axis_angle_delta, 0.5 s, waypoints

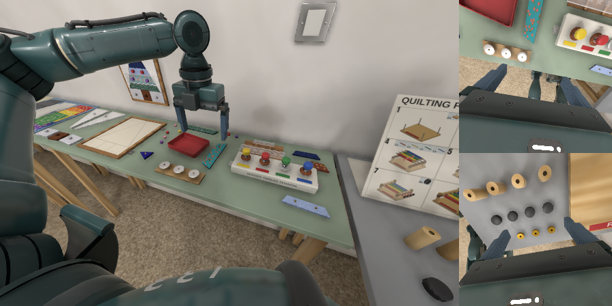R 314 -475 141, 0 0 -100, 0 -100 0, 110. L 420 222 188, 0 0 -100, 0 -100 0, 110. Base. Head 21 40. Camera 109 30 406, 72 27 -64, 35 -94 0

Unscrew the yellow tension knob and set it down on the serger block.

left position: 4.3 -4.8 -1.1; rotation: 0.00 0.00 -1.00 18.8; gripper: 5.7
base: 0.0 0.0 0.0
